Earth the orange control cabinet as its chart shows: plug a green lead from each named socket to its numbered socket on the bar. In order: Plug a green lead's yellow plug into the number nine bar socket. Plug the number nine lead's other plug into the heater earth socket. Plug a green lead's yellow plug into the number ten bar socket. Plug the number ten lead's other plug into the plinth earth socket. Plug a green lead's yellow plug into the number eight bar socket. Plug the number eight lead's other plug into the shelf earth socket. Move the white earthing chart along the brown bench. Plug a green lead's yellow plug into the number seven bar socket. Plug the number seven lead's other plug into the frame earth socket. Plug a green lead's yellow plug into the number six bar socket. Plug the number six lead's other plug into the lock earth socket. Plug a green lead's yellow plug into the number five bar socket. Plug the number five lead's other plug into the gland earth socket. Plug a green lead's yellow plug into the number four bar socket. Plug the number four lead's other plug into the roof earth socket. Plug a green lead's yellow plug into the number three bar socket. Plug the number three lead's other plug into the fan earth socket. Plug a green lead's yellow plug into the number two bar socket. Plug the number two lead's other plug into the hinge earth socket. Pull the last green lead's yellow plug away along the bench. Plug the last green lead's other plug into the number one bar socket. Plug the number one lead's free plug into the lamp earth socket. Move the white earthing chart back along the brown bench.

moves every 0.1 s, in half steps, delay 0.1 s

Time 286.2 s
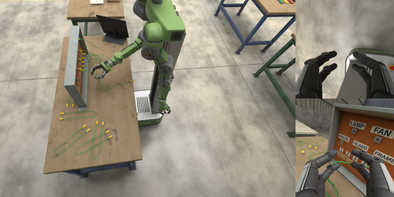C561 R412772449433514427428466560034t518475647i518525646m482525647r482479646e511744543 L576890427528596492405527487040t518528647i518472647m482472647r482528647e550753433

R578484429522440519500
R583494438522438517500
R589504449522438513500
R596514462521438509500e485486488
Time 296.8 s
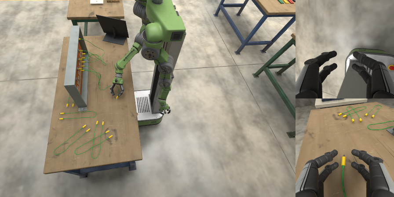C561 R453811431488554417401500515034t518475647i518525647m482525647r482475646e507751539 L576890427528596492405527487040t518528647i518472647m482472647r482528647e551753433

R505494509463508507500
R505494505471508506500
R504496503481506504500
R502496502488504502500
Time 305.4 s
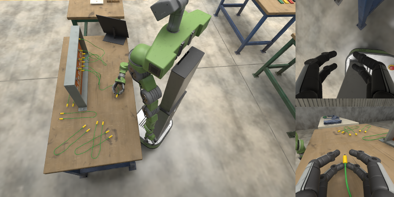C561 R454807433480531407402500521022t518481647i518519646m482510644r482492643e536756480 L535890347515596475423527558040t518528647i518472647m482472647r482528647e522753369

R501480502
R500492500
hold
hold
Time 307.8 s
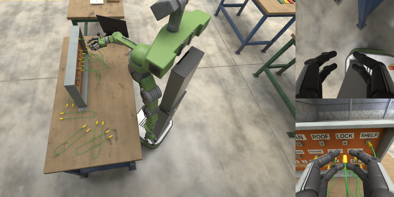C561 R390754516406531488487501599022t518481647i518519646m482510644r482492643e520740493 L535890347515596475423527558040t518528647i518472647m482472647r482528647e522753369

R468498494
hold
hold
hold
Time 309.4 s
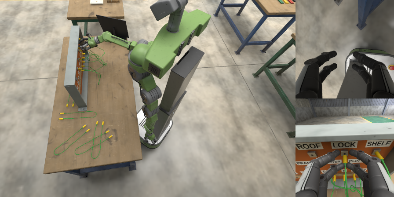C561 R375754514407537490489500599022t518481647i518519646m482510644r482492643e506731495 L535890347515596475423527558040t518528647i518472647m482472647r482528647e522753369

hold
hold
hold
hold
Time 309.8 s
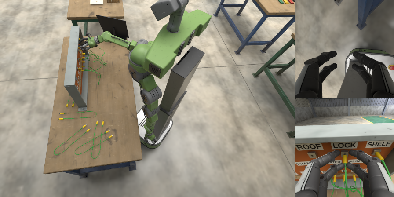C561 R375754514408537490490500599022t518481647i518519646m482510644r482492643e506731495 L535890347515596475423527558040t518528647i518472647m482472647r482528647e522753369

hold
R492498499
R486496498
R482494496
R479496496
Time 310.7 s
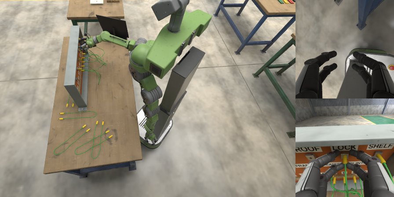C561 R372754513408537490490500599022t518481647i518519646m482510643r482491642e503728495 L535890347515596475423527558040t518528647i518472647m482472647r482528647e522753369

R506500501
R510500500
R510500500
hold
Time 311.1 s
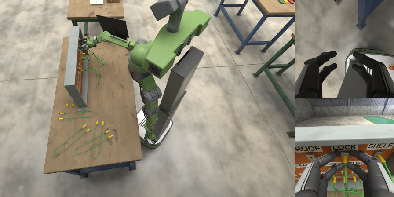C561 R373754513407537490490500599022t518481647i518519646m482511644r482492643e504730495 L535890347515596475423527557040t518528647i518472647m482472647r482528647e522753369

hold
R504498502m500503501r500496502
Rt500494500i500506500m500516502r500480504
R508498501m500519502r500476504
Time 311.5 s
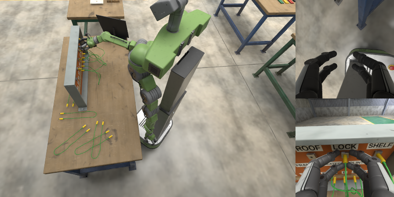C561 R373754513407537490490500599022t518481647i518519646m482512645r482490644e504730495 L535890347515596475423527558040t518528647i518472647m482472647r482528647e522753369

R514494502m500512502r500484502
R528492504m500503500r500497500
R541488504m500498500
R551488504r500503500
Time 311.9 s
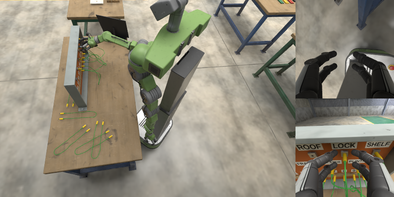C561 R377753514407537490490500599033t518475647i518525646m482527647r482472647e509733494 L535890347515596475423527558040t518528647i518472647m482472647r482528647e522753369

R550484507
R542486506
R529490506
R514496502
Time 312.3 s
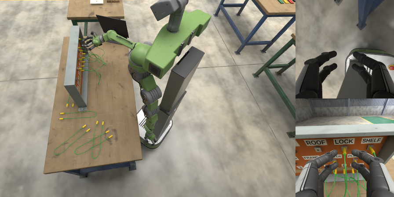C561 R387751515407537491490500599033t518475647i518525646m482525647r482474647e516736493 L535890347515596475423527558040t518528647i518472647m482472647r482528647e522753369

R506498501
hold
hold
hold
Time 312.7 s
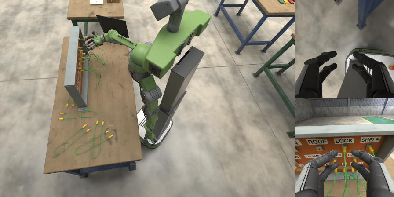C561 R388750515407537490490500599033t518475647i518525646m482525647r482475647e517736493 L535890347515596475423527558040t518528647i518472647m482472647r482528647e522753369

hold
hold
R503498500
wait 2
R527498502
R557498502
R583498490
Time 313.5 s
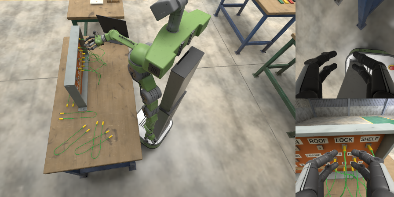C561 R393750516407537491490500599033t518475647i518525646m482525647r482475647e522738492 L535890347515596475423527558040t518528647i518472647m482472647r482528647e522753369

R595498473
R595500456
R581498449
R561500454
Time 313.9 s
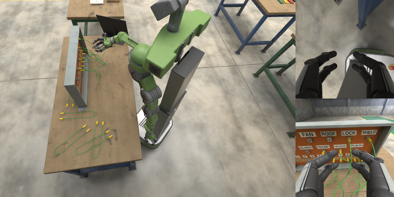C561 R412750508407536491490500600033t518475647i518525646m482525647r482475647e539744485 L535890347515596475423527558040t518528647i518472647m482472647r482528647e522753369

R540500467
R520500483
R506500495
hold
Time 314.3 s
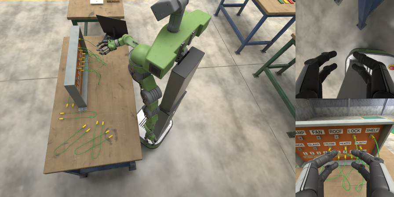C561 R417750503407536491490500599033t518475647i518525646m482525647r482475647e545745482 L535890347515596475423527558040t518528647i518472647m482472647r482528647e522753369

hold
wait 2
R500500500
R500502500
hold
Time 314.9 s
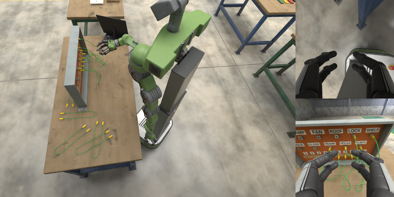C561 R417750503407536490490500599033t518475647i518525646m482525647r482475647e545745482 L535890347515596475423527558040t518528647i518472647m482472647r482528647e522753369

hold
hold
B498501502
B491505509
B481510520
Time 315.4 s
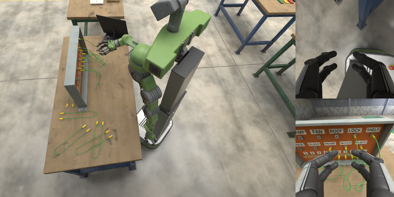C561 R417751501408537489488500599033t518475647i518525646m482525647r482475647e545745480 L536889346515595474422528557040t518528647i518472647m482472647r482528647e523753367

B470515531
B461520540
B453524548
B447527554
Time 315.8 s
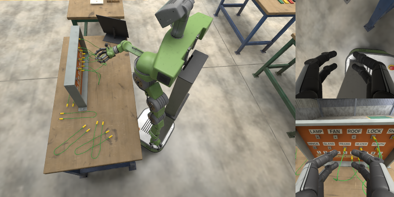C561 R417750470409536479477500597033t518475647i518525646m482525647r482475647e547745464 L553890330518596476416527548040t518528647i518472647m482472647r482528647e537753349

B442528559
B440529561
B440529562
B441528560
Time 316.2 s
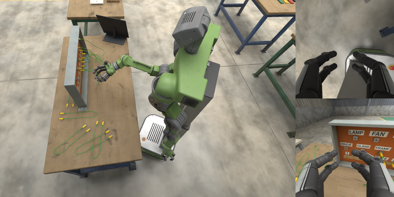C561 R424750421414537463461500592033t518475647i518525646m482525647r482475647e553745439 L583890307522596480409527532040t518528647i518472647m482472647r482528647e564753324

B444527557
B450525552
B457522545
B465517536
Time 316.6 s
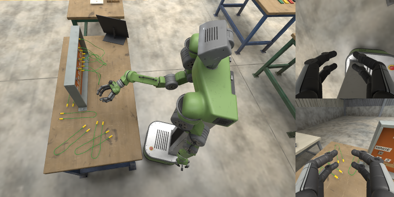C561 R439750380421536451447499585033t518475647i518525646m482525647r482475647e562745418 L613890293524596484405527518040t518528647i518472647m482472647r482528647e591753307

B475513526
B485508516
hold
hold
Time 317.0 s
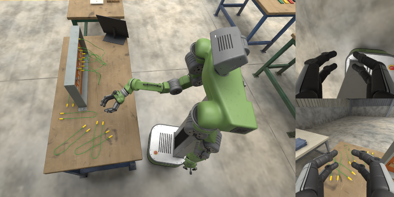C561 R445750367424536446442499582033t518475647i518525646m482525647r482475647e566745412 L624890289525596485404527512040t518528647i518472647m482472647r482528647e601753302

L496498503
hold
hold
hold
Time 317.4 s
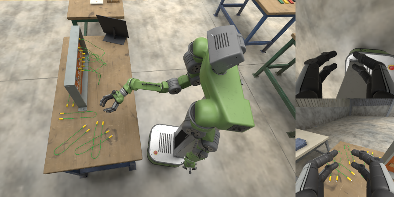C561 R443751369424536446442500582033t518475647i518525646m482525647r482475647e566745412 L623890290525596485405527513040t518528647i518472647m482472647r482528647e601753302

R495512480503506495500 L502500500
R480534460508514487500
R465556438511522478500
R457572421515530474500
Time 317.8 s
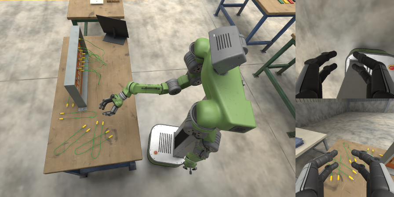C561 R440757361423546455450501587034t518475647i518525646m482525647r482475647e561743408 L623890290525596485405527513040t518528647i518472647m482472647r482528647e601753302

R455580409516534470500
R459582407514536468500
R464578412512534468500
R469572421510532468500
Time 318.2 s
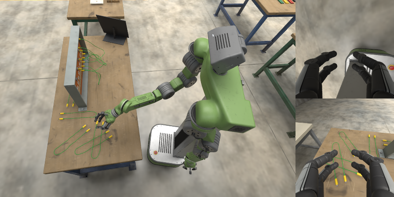C561 R430778340429568482475500597034t518475647i518525646m482525647r482475647e544735393 L623890290525596485405527513040t518528647i518472647m482472647r482528647e601753302

R478556440507526475500
R488538459504518481500
R498520482501510490500
hold
